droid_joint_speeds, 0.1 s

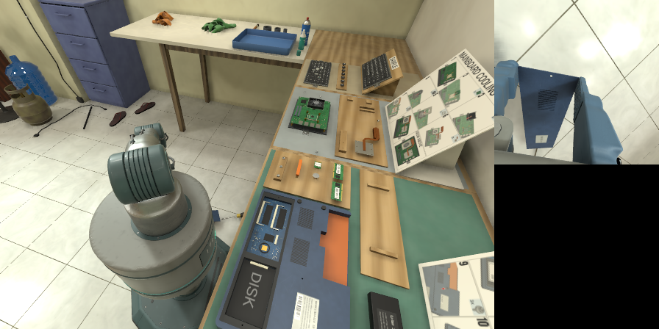R joints -120 109 72 145 17 -48, -233 371 158, -25 10 -96, -35 92 19, 85. Torso joints 19. Base. Camera 326 -324 1360, -10 69 -72, 99 16 2

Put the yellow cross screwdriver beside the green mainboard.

[0.20, -0.19, -0.15, -1.08, -0.22, 1.06, 0.16, 0.000, 0.000, 0.000, 0.00]
